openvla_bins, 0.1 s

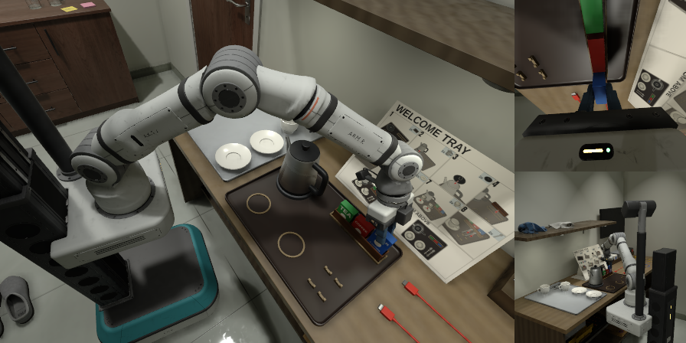R 325 164 662, 13 83 53, 82 -39 41, 21. Base. Camera 682, 6 -65 -76

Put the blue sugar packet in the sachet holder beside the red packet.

128 129 130 128 128 128 43 128 128 128
